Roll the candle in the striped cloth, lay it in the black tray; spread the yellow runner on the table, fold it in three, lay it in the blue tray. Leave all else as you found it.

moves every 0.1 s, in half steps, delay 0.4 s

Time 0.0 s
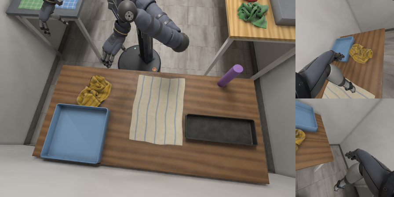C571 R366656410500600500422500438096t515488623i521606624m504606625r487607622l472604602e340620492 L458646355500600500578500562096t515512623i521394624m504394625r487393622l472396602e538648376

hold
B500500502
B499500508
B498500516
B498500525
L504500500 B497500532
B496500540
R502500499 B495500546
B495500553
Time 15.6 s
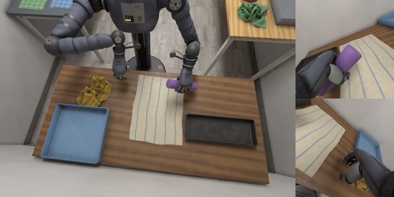C571 R461692356501600507489507401036t515521625i521572625m504572625r488573622l473575609e384639366 L534696331478597489497511599017t516470622i520439623m504439623r488438620l472431609e573704413

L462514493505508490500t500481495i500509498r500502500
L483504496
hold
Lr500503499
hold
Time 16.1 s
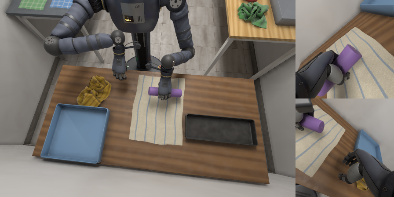C571 R461692356501600507489507401036t515521625i521572625m504572625r488573622l473575609e384639366 L514706327499600500510501599017t516470622i520438624m504439623r488438620l472431609e562703400

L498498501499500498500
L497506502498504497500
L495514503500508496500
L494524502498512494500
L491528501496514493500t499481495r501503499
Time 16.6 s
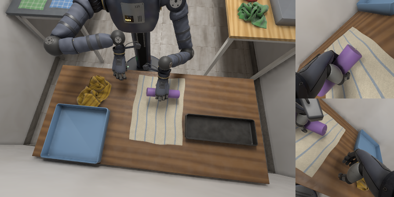C571 R461692356501600507489507401036t515521625i521572625m504572625r488573622l473575609e384639366 L513707327500600500512500599017t516471623i520438624m504439623r487439621l472431609e562703400

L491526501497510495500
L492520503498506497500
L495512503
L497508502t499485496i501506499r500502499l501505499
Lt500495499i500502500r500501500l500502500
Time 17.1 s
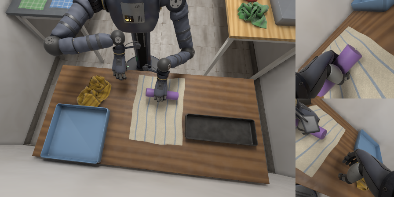C571 R461692356501600507489507401036t515521625i521572625m504572625r488573622l473575609e384639366 L511713327504600498521501598018t516471623i520438624m504439623r488440621l472431609e564704402

L500500500t500501500i500499500m500499500r500499500l500499500
Lt500502500i499498500m500498500r500498500l500498500
Lt500502500i500497500m500496500r500496500l500497500
Lt500502500i500497500m500495500r500496500l500496500
Lt499512501i500485501m500485502r500486500l500490500
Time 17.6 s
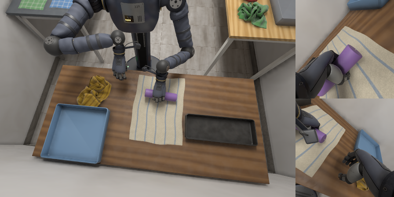C571 R461692356501600507489507401036t515521625i521572625m504572625r488573622l473575609e384639366 L510716327505600497522502597020t516473623i520437624m504439623r488439621l472430609e564704404

Lt499523500i501476500m500478502r500475500l500484500
Lt499524500i501474499m500481502r501476500
Lt500513499i501487499m500488500r500485499
Lt500499500i500499500m500496500r500497500l500498500
Li500505501r499502500l500498499
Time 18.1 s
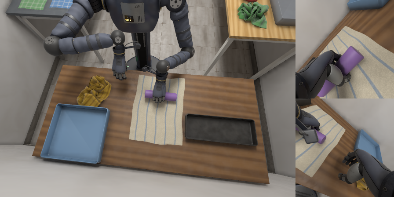C571 R461692356501600507489507401036t515521625i521572625m504572625r488573622l473575609e384639366 L511716327505600497522502597043t515484624i520425625m504427624r488427621l472421609e564704404

Lt500495501
Lr500502500
hold
hold
L500490500
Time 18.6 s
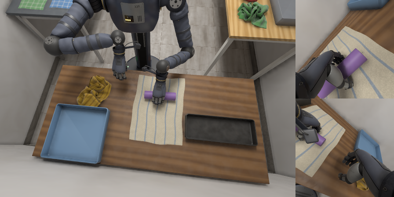C571 R461692356501600507489507401036t515521625i521572625m504572625r488573622l473575609e384639366 L511716327505600497522502597071t515497624i521410625m504412625r488410621l473411609e564704404

L500478500
L501462502
L505450504
L516444511
L535446521
R506502501500498500500 L554456532
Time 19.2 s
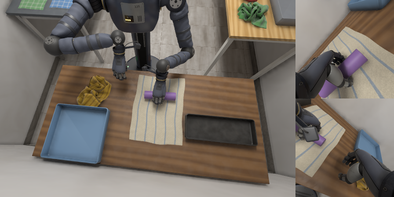C571 R461692356501600507489507401036t515521625i521572625m504572625r488573622l473575609e384639366 L511713327505600497522502597069t515495625i521412625m504412625r488411621l473412610e563703401

R513506501498496501500t500497500i500503500m500503500r500503500l500503500 L569470541501504502500t500497500i500505500m500504500r500505500l499501500
R525512503497490499500 L574488545503508501500t500489500i500513500m500512500r500512500l499509500
R537518505497486499500 L572500542503510501500m500512500r500512500
R546526506496482500500i500501500 L565510539502512503500t500491500i500505500m500505500r500505500
R554530506496478500500 L562516538502514503500t500497500i500502500m500503500r500503500l500500499e549490578
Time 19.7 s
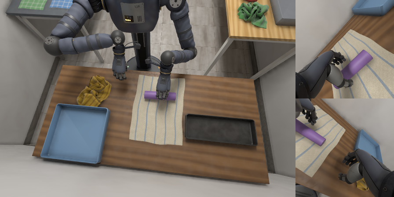C571 R462692356501600507490507401036t515521625i521572625m504572625r488573622l473575609e385640365 L519700333505600497523502597068t515495625i521412625m504412625r488411621l473413610e571700403

R556530507494476499500 L561518537502516503500t500497500l500500499e542488577
R556532507494478499500 L560518535502516503500t500497499i500503500
R552532507494480499500 L555522534504514502500t500499500i500501500
R546532506497482499500 L548524531503512501500
R532534506497486499500 L536526522501510502500
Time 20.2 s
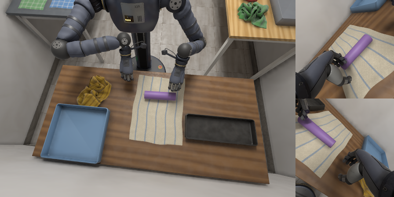C571 R474698357500600504506504400042t515518625i521575625m504575625r488576622l473578609e395644361 L538701344502600498534501594045t515483625i521424625m504423625r488423621l473421609e586697422

R520532502497490499500 L522528512501506502500
R507524500 L510522505
R502516499 L501514502
R500508500 L500508500
L500504500
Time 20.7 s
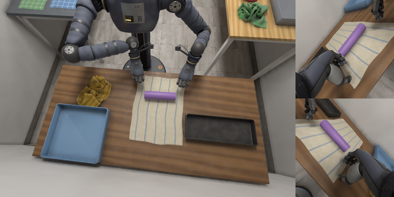C571 R486708359500600500522500402042t515518625i521575625m504575625r488576622l473578609e403648360 L550707351500600500544500590043t515482625i521425625m504425625r488424621l473422609e591694438

hold
hold
R498508501 L500508500
R500520500 L500520500
R500530500 L500530500
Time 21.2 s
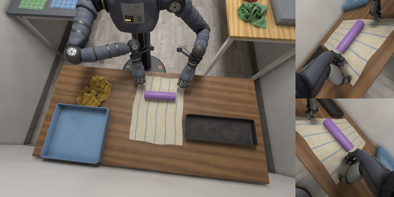C571 R486710358500600500523500403042t515518625i521575625m504575625r488576622l473578609e403650360 L551710352500600500545500589043t515482625i521425625m504425625r488424621l473422609e591694440

R500532500 L499532498
R500526500 L499524498
R499514498 L500514500
R499510498t501505500i500496500m500496500r500496500l500497500 L501510502t500495500i500504500m500504500r500504500l500506500
R499510498t500505500i500495500m500495500r500495500l500496500 L500510500t500495500i500505500m500505500r500505500
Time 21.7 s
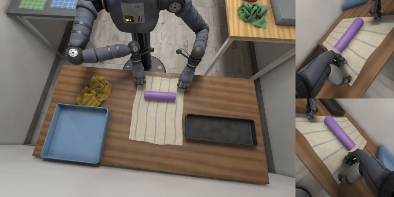C571 R486716358500600500523500403042t515518625i521575625m504575625r488576622l473578609e404653360 L551716352500600500545500589043t515482625i521425625m504425625r488424621l473422609e589695442

Ri500495500m500495500r500495500l500496500 Lt500495500i500505500m500505500r500505500l500506500
Rt501506500i500495500m500495500r500495500l500496500 Lt501494500i500505500m500505500r500505500l500506500
Ri500495500m500495500r500495500l500495500 Li500505500m500505500r500505500
Rt501501500i500495500m500495500r500495500l500495500 Lt501499500i500506500m500505500r500505500l500505500
Ri500494500m500495500r500495500l500495500 Li500506500m500505500r500505500l500505500
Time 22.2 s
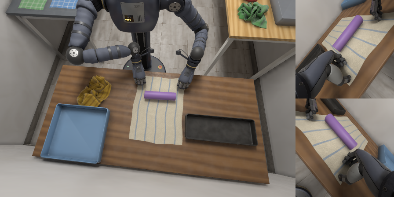C571 R487717359500600500524500403037t514519625i521571625m504571625r488571622l472574609e404653360 L551717352500600500545500589037t514481625i521429625m504429625r488429621l473428609e589696442

Ri500494500m500495500r500495500l500495500 Li500507499m500505500r500505500
Ri500493500m500495500r500495500l500495500 Li500508499m500505500r500505500l500504500
Ri500492499m500495500r500495500l500494500 Li500502499m500505500r500505500l500504500
Ri500497499m500495500r500495500l500494500 Lm500505500r500505500l500504500
Rm500495500r500494500l500494500 Lm500505500r500505500l500504500
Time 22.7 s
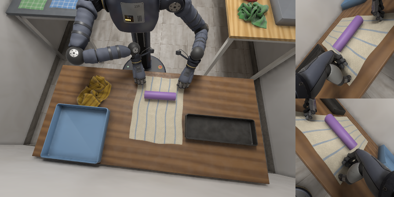C571 R487717358501600500523500403031t514519625i521566626m504564625r488563622l472566609e404653360 L551717351500600499545500589031t515481625i521433626m504437625r488437621l473436609e589696442

Rm500495500r500494500l500494500 Lm500505500r500505500l500504500
Rm500495500r500494500l500494500 Li500499500m500505500r500505500l500504500
Rm500494500r500494500l501494500 Lm500506500r500505500l500504500
Rm500494500r500494500l501494500 Lm500506500r500505500l500504500
Rt501508499i499498499m500499499r500501499l500500499 Lm500506500r500505500l500504500
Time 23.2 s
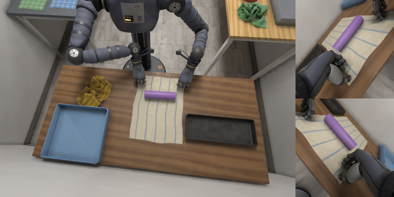C571 R487717358501600500523500403025t514520624i522563626m504556626r488555622l472557610e404653360 L551717352500600500545500589026t515480625i521435625m504444626r488445622l473442609e589696442

Rt501517497i499493498m500498498 Lt501490499i499502500m500501499r500498500l500499500
Rt502524494i499489497m500496497r500503500 Lt501482497i499506499m500502498l500499500
Rt502523494i500490497m500495498 Lt502474494i499511497m501504497r500497500
Ri500493498m500494498r500498500l500499501 Lt502477494i500511497m501506498r500501500l500501500
R499498498t501511497i500494498l501498501 L502500499i500509497l500502500
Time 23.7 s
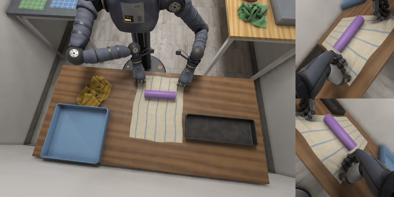C571 R487717358500600500524500403016t515525624i521560625m504551625r488550621l472552609e404653360 L551717352500600500545500589022t514480625i521434625m504451626r488451622l473447609e589696442

R498490497t501512496m501495499r500497500l501497500 L502490499t500490497i500506499m500505499r500502500l500503500
R497476492t501513496i500493498m501493498r500497500l500497500 L500478493i500505499m500506498r500503500l500503500
R498466489i499492498 L498466489t500490496i500506498r500503500l500503500
R498466489t501514495m501492497 L497466488t500489496i500507498r500503500
R498476489i499491497e493492500 L498474489l500502500e501498476
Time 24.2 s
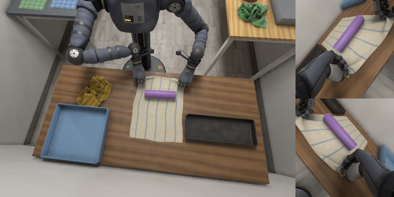C571 R486717358500600500523500403000t516538622i521553623m504549625r487549621l473551610e404653360 L551716351500600500545500589000t517459621i521444623m505453625r488450622l473448609e589696442

R500486493t500515495i500490497 Li499507498
Lt500488495
L500500500i499508497
Rt500517494i499489496
R500500500 L499498498
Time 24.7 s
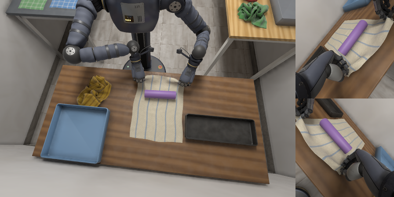C571 R486710355500600500523500403000t517538622i521553625m505548626r487547621l472549610e402649360 L551709349500600500545500589000t517459622i521445624m504454625r488453622l473451609e590695436

R498490494 L499490491
R498478482 L498478482
R495464465 L496462464
R494454449 L494454449
R492460436 L491460434
R491474430 L490472425
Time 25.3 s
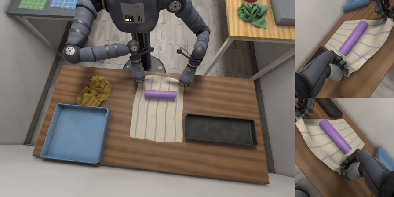C571 R486708354500600500523500403000t517538623i522552625m505549626r487547621l472549610e401647360 L551708347500600500545500589000t517459622i521445624m504454625r488453622l473451609e591694433

R490492425 L491490423
R490506425 L492506424
R492520436 L492522436
R494532449 L494532449
R496540464 L495540465
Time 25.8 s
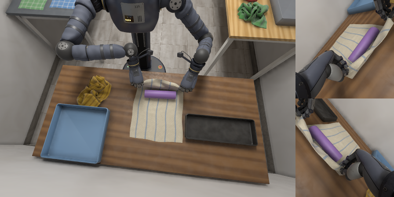C571 R484699339500600500523500403000t517538623i522552625m505549626r487547621l472549610e397641360 L549699331500600500545500589000t517459622i521445624m504454625r488453622l473451609e590690412

R497540476 L498540475
R498532485 L498532485
R498520489 L499520491
R500510496 L500510496
hold
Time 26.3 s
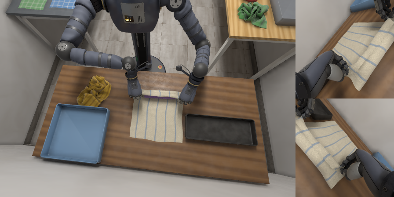C571 R482706324500600500523500403000t517538623i522552625m505549626r487547621l472549610e397645361 L547706317500600500545500589000t517459622i521445624m504454625r488453622l473451609e584692404

hold
hold
hold
Rt500515494i499491496m500494496r500502500l500501500 Lt500490496i500506498m500503498r500498500l499498500
Rt499505498i499500499m499504498r500508501l499507500 Lt499499500i500499500m500494500r499490501l499495500
